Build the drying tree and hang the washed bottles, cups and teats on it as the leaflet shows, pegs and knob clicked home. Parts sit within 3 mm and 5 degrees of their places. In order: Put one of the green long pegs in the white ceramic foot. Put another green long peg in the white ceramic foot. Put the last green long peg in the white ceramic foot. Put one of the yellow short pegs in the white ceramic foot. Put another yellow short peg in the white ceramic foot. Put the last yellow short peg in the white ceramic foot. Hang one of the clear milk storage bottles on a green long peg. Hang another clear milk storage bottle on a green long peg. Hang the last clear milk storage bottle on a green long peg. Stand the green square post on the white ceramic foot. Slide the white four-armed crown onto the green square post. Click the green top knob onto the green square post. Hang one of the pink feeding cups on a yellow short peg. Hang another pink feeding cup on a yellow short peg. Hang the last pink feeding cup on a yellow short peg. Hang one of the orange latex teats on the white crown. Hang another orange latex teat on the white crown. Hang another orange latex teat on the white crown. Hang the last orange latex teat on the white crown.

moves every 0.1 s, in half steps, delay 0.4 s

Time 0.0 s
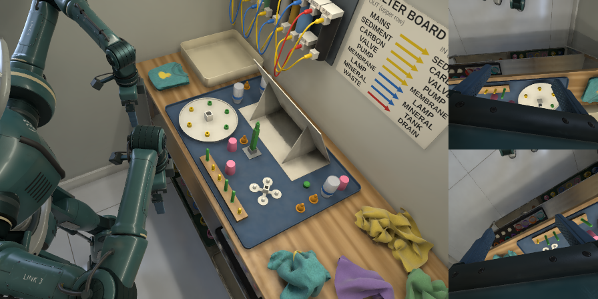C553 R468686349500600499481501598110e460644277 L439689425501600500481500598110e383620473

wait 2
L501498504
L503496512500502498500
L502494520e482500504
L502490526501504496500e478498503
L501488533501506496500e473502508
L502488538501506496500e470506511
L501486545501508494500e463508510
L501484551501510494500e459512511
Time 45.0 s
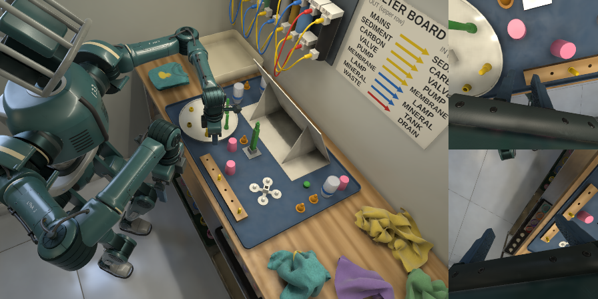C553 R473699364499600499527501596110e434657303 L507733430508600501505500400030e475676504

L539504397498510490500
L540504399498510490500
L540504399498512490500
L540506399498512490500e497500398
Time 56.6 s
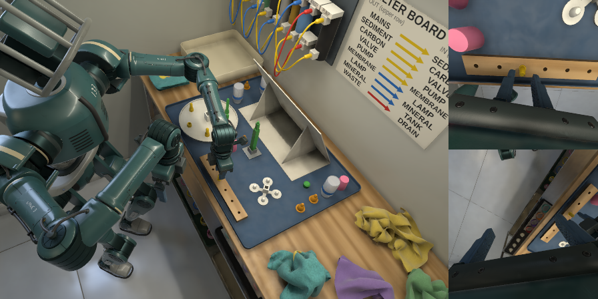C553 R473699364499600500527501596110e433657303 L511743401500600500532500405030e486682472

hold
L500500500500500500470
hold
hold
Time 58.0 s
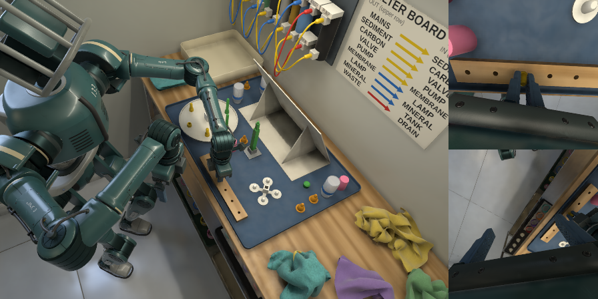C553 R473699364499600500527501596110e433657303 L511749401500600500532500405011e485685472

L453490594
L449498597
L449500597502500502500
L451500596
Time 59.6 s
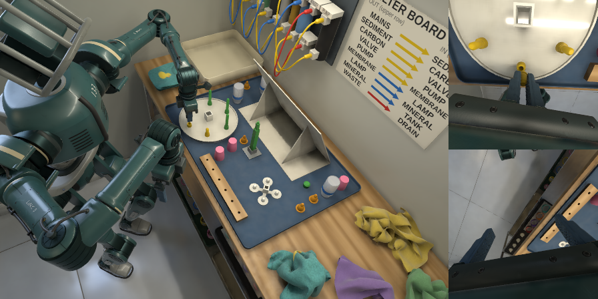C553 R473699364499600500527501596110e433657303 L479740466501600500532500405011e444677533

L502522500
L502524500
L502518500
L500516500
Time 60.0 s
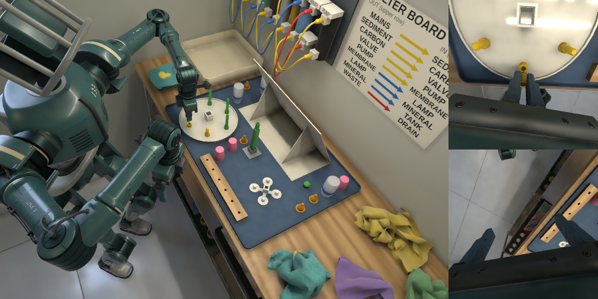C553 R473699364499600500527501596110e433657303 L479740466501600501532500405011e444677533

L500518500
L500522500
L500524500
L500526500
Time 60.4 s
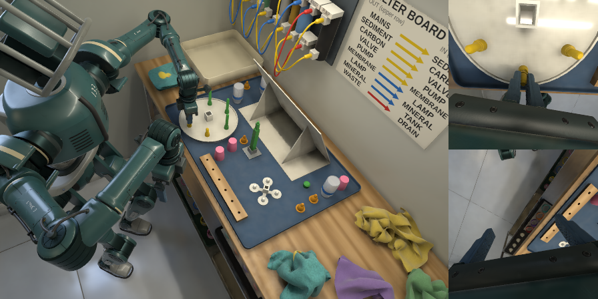C553 R473699364499600500527501596110e433656303 L479745466501600501532500405011e445678532

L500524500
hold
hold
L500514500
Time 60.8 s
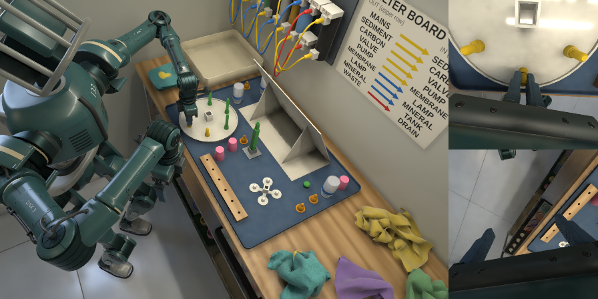C553 R473699364499600500527501596110e433656303 L479747466501600501532500405011e445679532

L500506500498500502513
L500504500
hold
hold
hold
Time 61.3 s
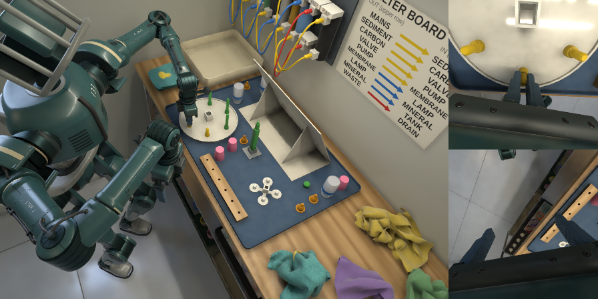C553 R473699364499600500527501596110e433657303 L479747466501600501532500405011e445679532

hold
L500478500
L505456503
L526444525501498496500
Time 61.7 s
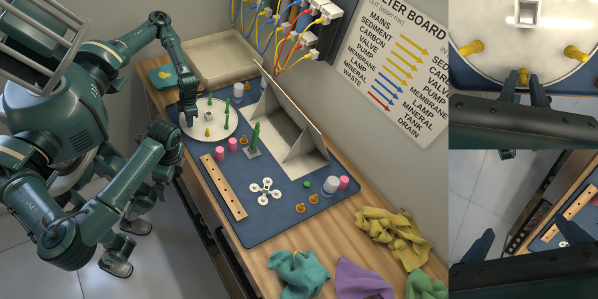C553 R473699364499600500527501596110e433656303 L479748466500600500532500405024e445679532

L547444549502494491540
L561448563504492491540
L568454567506492490540
L572460570504492489532
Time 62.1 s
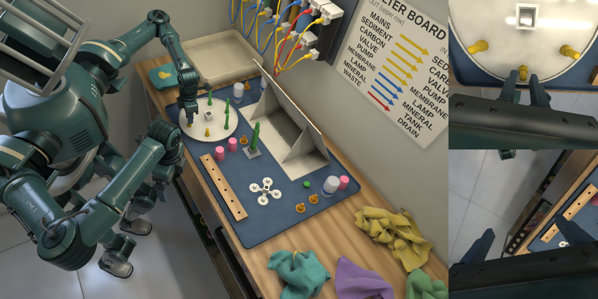C553 R473699364499600500527501596110e433656303 L480741467500600500532500405024e445678533

L573462572504492489500
L573466572506494489500
L577474571506494489500
L583486570506492489500
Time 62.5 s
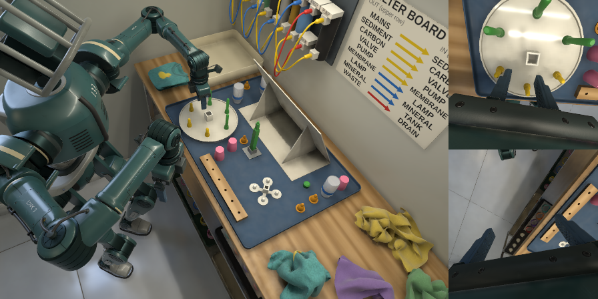C553 R473699364499600500527501596110e433656303 L493730480507600503537500407046e439676535

L584498566506492490500
Re500502500 L582510560506492490500e530494485
L579520553506494489500
L564522541506496490500
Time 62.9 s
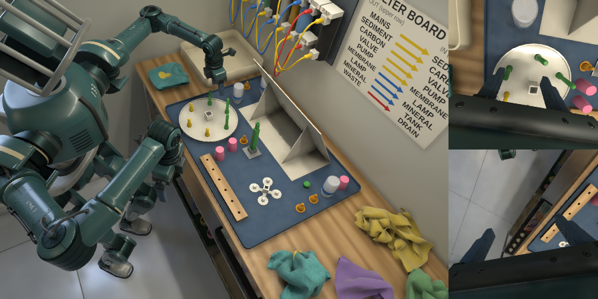C553 R473699364499600500527501596110e433656303 L510724496515599506542499409065e439675535

L543524528505496495500
L523514511
L509504502
hold
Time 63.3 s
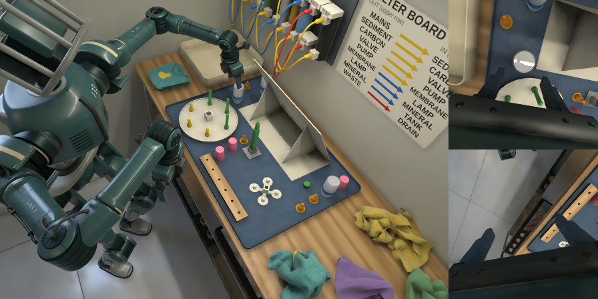C553 R473699364499600500527501596110e434657303 L527726508521597511547500412065e445675533

hold
L500514498
L500528498
L498540500
L500546500
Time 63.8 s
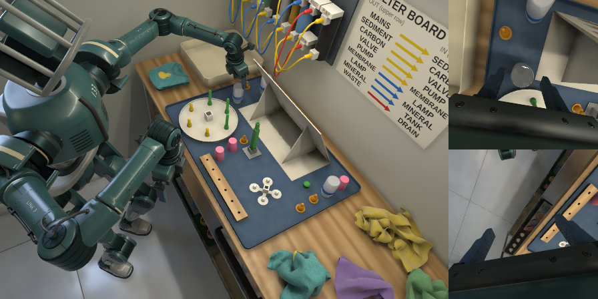C553 R473699364499600500527501596110e434657303 L531728511522597512548500412065e448675531

L500542500
L500530498500500498500
L498514500
L498504500
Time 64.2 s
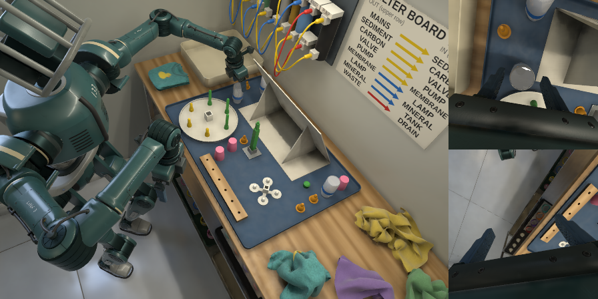C553 R473699364499600500527501596110e434657303 L531733510523597513548500412065e448676531

hold
L500500500500500500474
hold
L500500500
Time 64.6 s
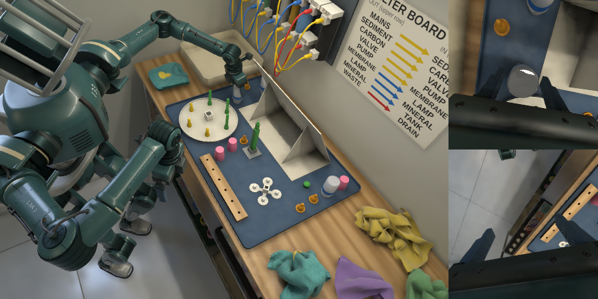C553 R473699364499600500527501596110e434657303 L531740510523596512548500412065e448677531

hold
hold
hold
hold
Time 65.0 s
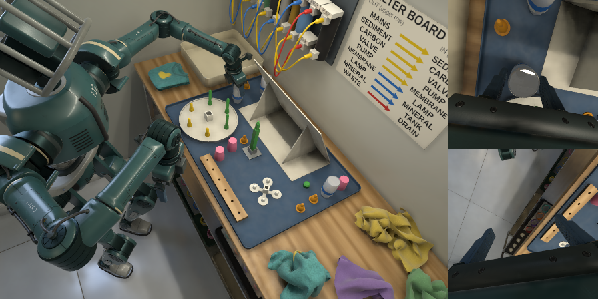C553 R473699364499600500527501596110e434657303 L531740510523596512548500412051e448677531

L500500500500500500493
L500500500500500500504
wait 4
L500478500
L500452498
L498424490
L495408478
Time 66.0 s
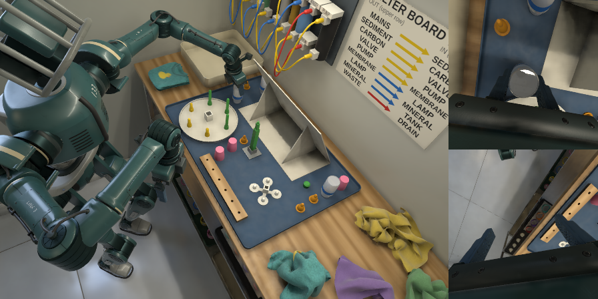C553 R473699364499600500527501596110e434657303 L531740510523596513548500412043e448677531

L490406461
L485414442
L480432425
L475452411e525480482
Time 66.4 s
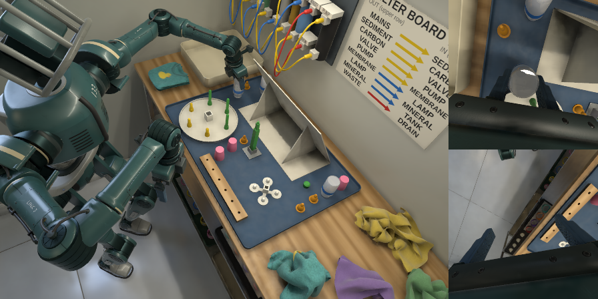C553 R473699364499600500527501596110e434657303 L530728509524596512548500412043e447676531

L475470401
L474482397
L472494398
L473502404
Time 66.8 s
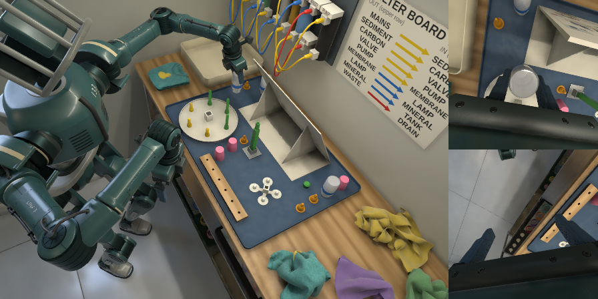C553 R473699364499600500527501596110e434657303 L526711496524596513548500412043e450673529

L480512429
L488520455
L493516479
hold
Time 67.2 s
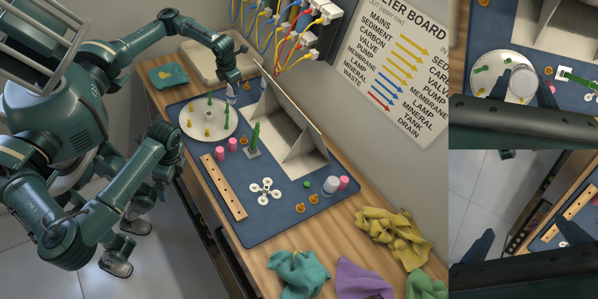C553 R473699364499600500527501596110e434657303 L520707474524596513548500412043e458670524

hold
hold
L500518500
L500540500
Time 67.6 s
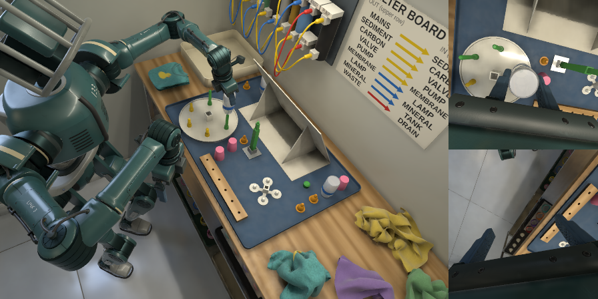C553 R474699364499600500527501596110e434657303 L518711465524596513548500412043e463670520

L500556500
L500566500
L500570502e497516503
L498568502e498512502
L498554500
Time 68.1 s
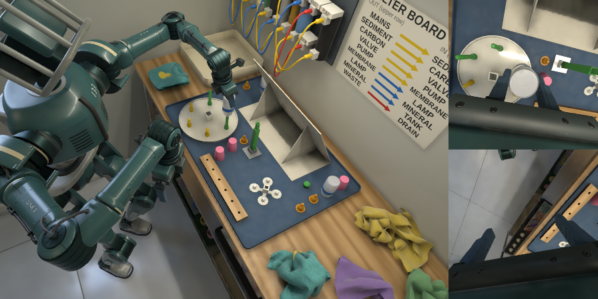C553 R473699364499600500527501596110e434657303 L518716465523596513548500412043e462673520

L500542500
L500526500
L500514500
L500506500
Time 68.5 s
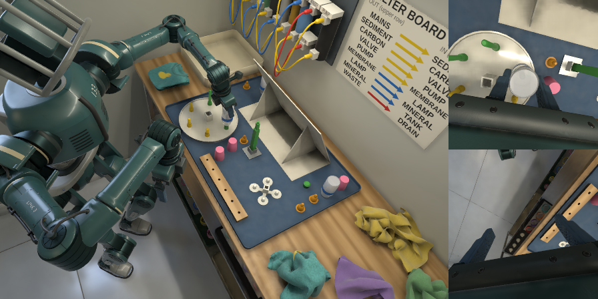C553 R473699364499600500527501596110e434657303 L518729465523596513548500412043e462675520

hold
hold
L500502500500500500510
L500502500500500500504
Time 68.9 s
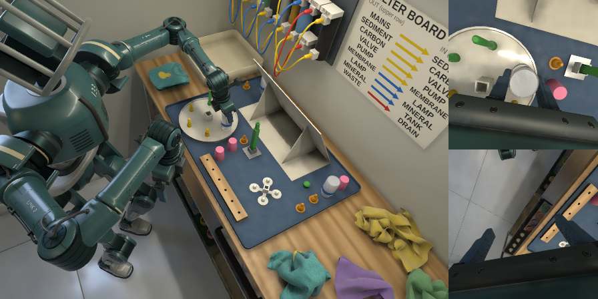C553 R473699364499600500527501596110e434657303 L518736465524596513548500412043e462677520

hold
hold
L500498500500500500512
hold
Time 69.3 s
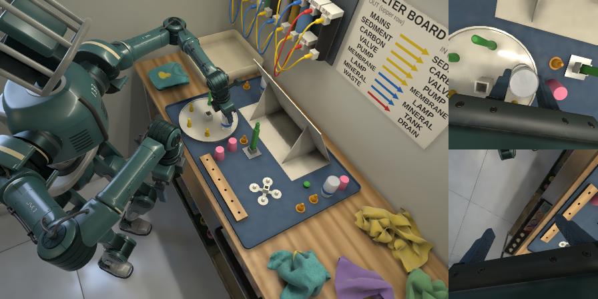C553 R473699364499600500527501596110e434657303 L518736465524596513548500412048e462677520

hold
hold
hold
hold
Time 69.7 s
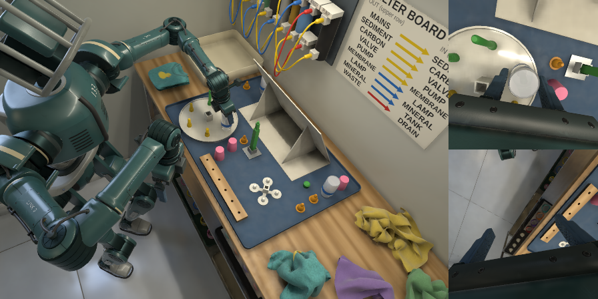C553 R473699364499600500527501596110e434657303 L518736465524596513548500412058e462677520

L500476500
L502450502
L507426513504504491500
L516418527510506481500
L530434555514508472500
L542462579516508470500
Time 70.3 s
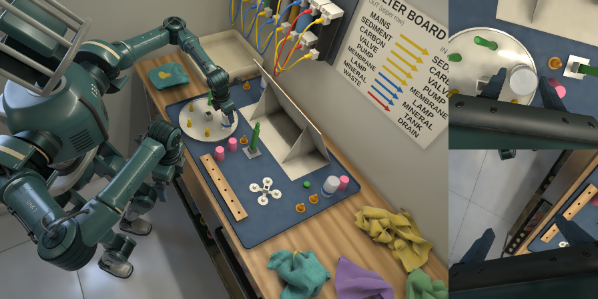C553 R474699364499600500527501596110e434657303 L518732465524596513548500412059e462677520

L548488590516510468500
L550506591515510466500
L552518589515510464500
L552526587515510464500
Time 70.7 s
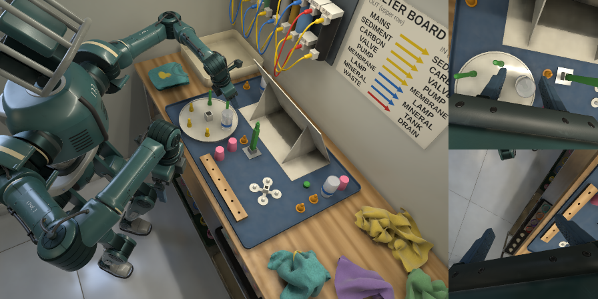C553 R473699364499600500527501596110e434657303 L524717477541589520543500410059e456674526

L551532583515510464500
L550536581513510465500
L552540579512510463500
L551540577512510463500
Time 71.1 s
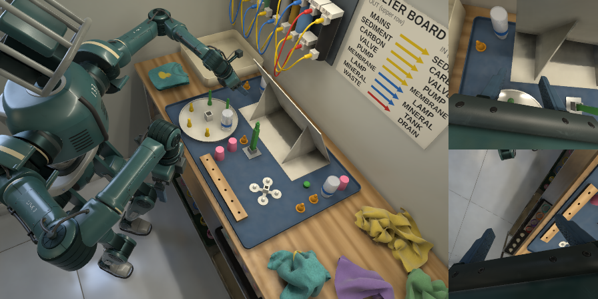C553 R473699364499600500527501596110e434657303 L534719494561575524537500407059e447676531

L549540573510510463500
L543540568509510467500
L534536552507508476500
L524528536504506483500
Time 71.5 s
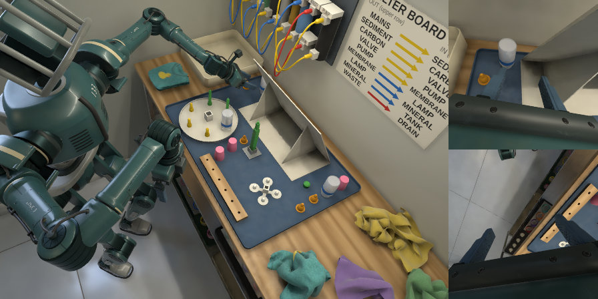C553 R473699364499600500527501596110e434657303 L546727511581553526531500405059e439678535

L512516518
hold
hold
hold
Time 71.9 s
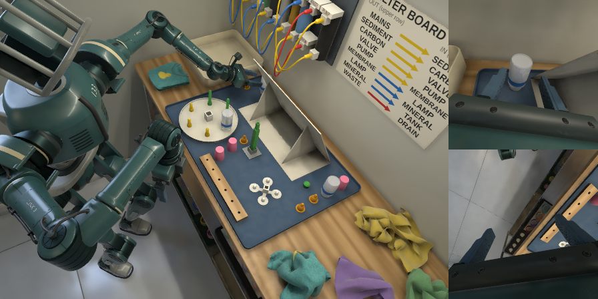C553 R473699364499600500527501596110e434657303 L555734524592532524525500403059e441680534

hold
L524506505e523498491
L545510509e539504479
L554510511500500498500e544514474
L543516511
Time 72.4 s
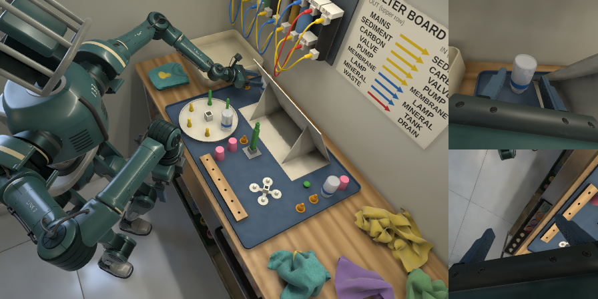C553 R473699364499600500527501596110e434657303 L555735526592530523524500403059e442681534

L524510509
L509502502
hold
L500500500500500500479
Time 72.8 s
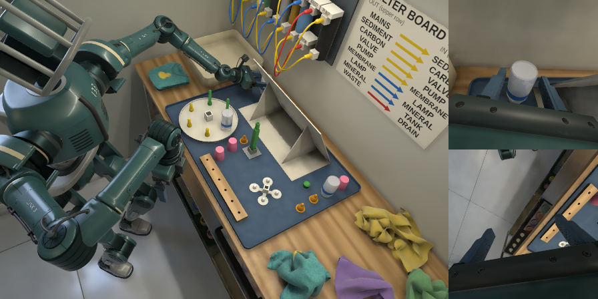C553 R474699364499600500527501596110e434656303 L564737528593530523524500403059e448683530

hold
L498500500
hold
hold
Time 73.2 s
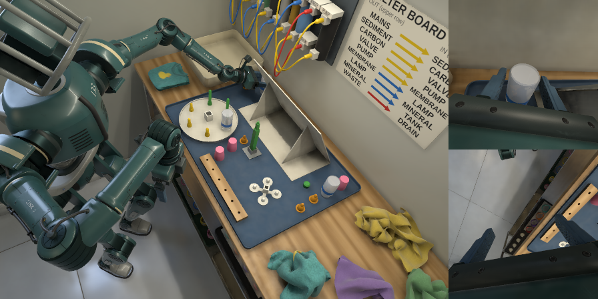C553 R473699364499600500527501596110e434656303 L567737528593529523524499403058e451684528

hold
L496486499500500500493
L487470497500498500504
L469460488500496500500
L449458480500494500500
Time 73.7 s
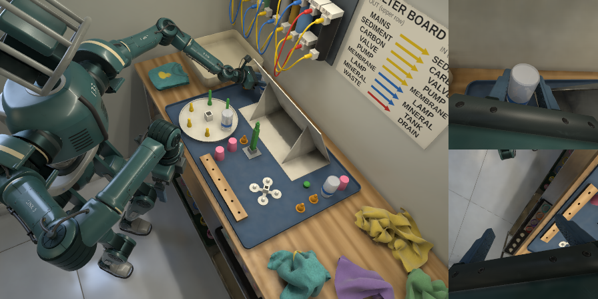C553 R473699364499600500527501596110e434656303 L566738528593530523524499403044e451684528

L434456471500494500500
L430454462500492500500
L430454450500492498500
L434456443500492498500
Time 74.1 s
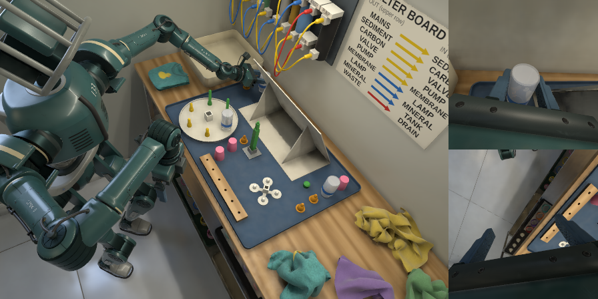C553 R474699364499600500527501596110e434656303 L563732527592530525526500403043e447681531

L437456438500492500500
L443458435500492500500
L444460430502494500500
L444464428502494500500
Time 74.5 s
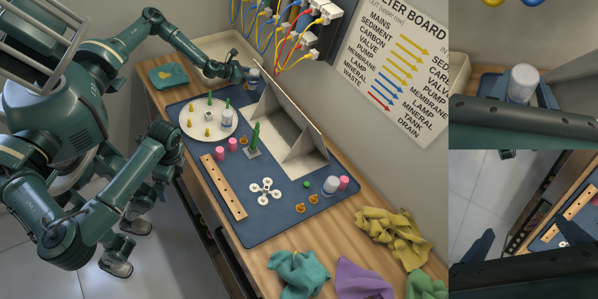C553 R473699364499600500527501596110e434656303 L548723519591530530531499405044e437678536

L444470428500492500500
L448476431
L460484445500496500500
L474492463500496500500
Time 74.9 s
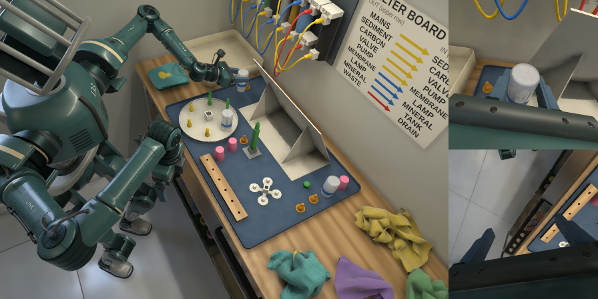C553 R473699364499600500527501596110e434656303 L534714505589530535536500407044e434676537

L488498480
L497500495
hold
hold
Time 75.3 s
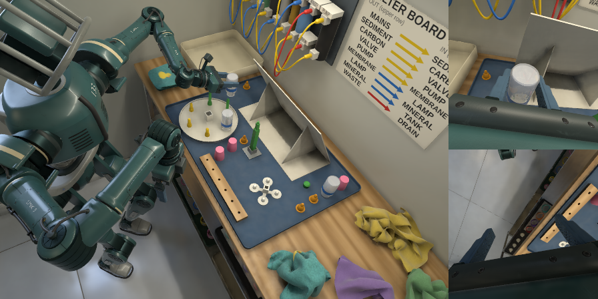C553 R473699364499600500527501596110e434656303 L523709492587530538540500408044e439677535

L500518498
L499540496
L500558498
L500566500
L500570498e526512486
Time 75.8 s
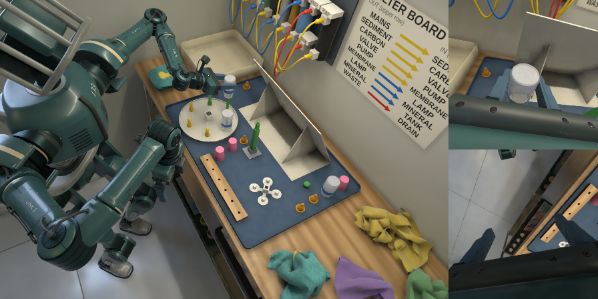C553 R473699364499600500527501596110e434656303 L521709489587530539541500409044e441678534

L498568498e524512487
L500552500
L498542500
L500528500
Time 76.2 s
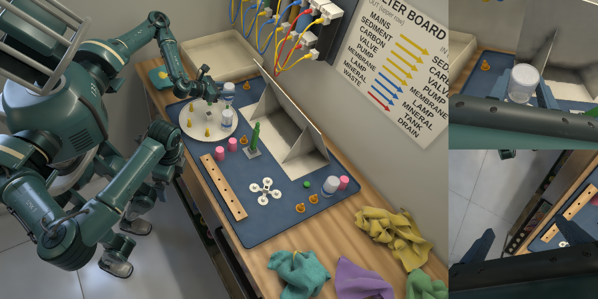C553 R473699364499600500527501596110e434656303 L521720489587530539541500409044e444681533

L500516500
L500506500
hold
hold
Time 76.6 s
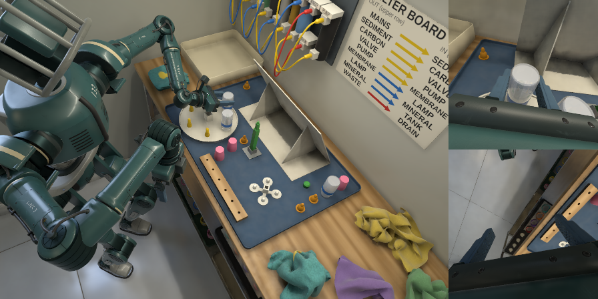C553 R473699364499600500527501596110e434657303 L521732489587530539541500409044e448683530

L500498500
L500496500
L502498502
hold
L500504502
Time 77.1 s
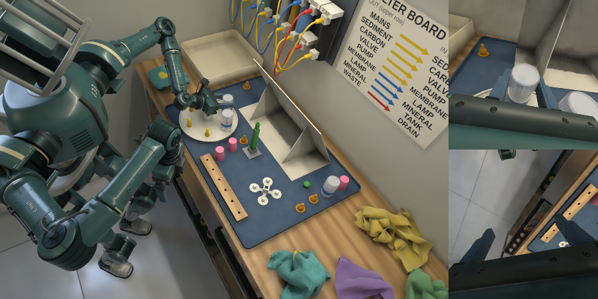C553 R473699364499600500527501596110e434657303 L521734489587530539541500409044e449684530

hold
L500504500
hold
hold
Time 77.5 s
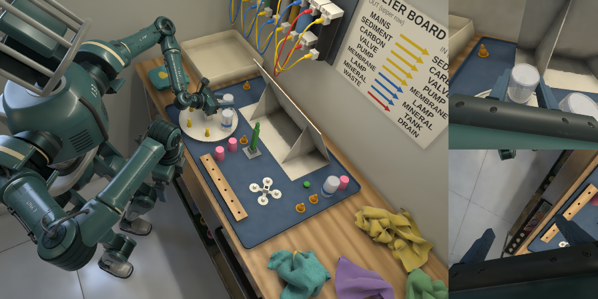C553 R473699364499600500527501596110e434657303 L522734489587530539541500409044e448684530

L500502500
L500500500498500500510
L500500500498500500504
L500500500500500500509
L500500500
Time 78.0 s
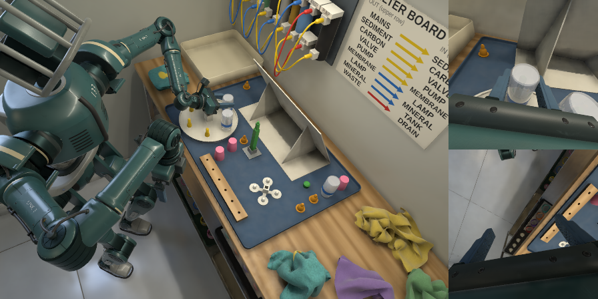C553 R473699364499600500527501596110e434657303 L522734489587530539541500409044e449684530

hold
hold
hold
hold
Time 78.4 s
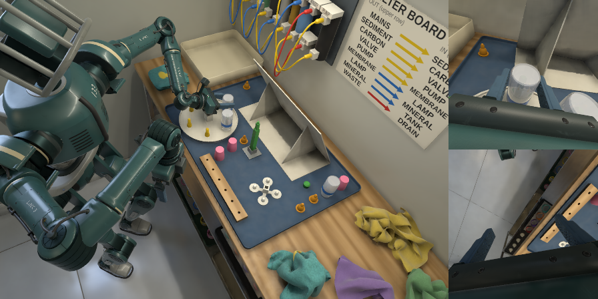C553 R473699364499600500527501596110e434657303 L522734489587530539541500409048e448684530

L500478500
L500454500498500502500
L495442497496500509500
L490440494493502516500
L488448490489504525500
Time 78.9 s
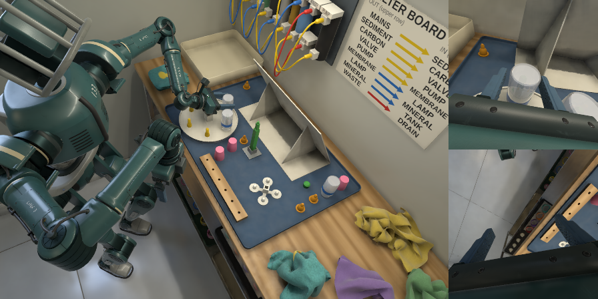C553 R473699364499600500527501596110e434657303 L522734489587530539541500409059e448684530

L483458489486504532500
L479462488487502534500
L477464487487502534500
L474464485487504534500
